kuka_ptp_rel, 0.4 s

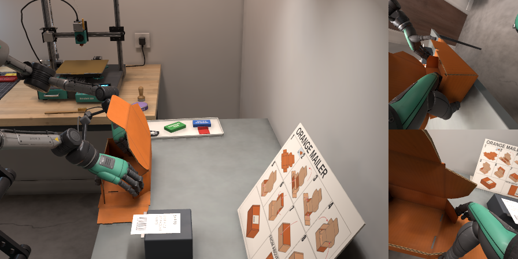R joints 87 54 -111 106 38 -36 97, 524 -136 913, 5 40 -91, 99 -12 0, 96, tips 15 -17 120, 21 103 125, 4 102 126, -12 97 121, -28 97 105. L joints 38 39 -47 93 65 -51 -71, 543 115 883, 54 6 -84, 2 100 8, 4, tips 15 -32 124, 21 -52 124, 3 -51 125, -12 -51 121, -27 -51 109. Torso joints 330. Base. Camera 691 -1222 1571, 4 91 -41, 100 -4 -1

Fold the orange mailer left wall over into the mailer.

R: PTP_REL {A1 -1.32, A2 0.80, A3 1.25, A4 2.48, A5 -3.35, A6 -3.52, A7 4.35}
L: PTP_REL {A1 -3.12, A2 1.74, A3 0.03, A4 2.03, A5 -1.98, A6 8.96, A7 -8.05}
L: GRIP(0.0)
L: SET_thumb({thumb_x -0.4, thumb_y 2.7, thumb_z 1.2})
L: SET_index({index_x 0.2, index_y -2.1, index_z 0.9})
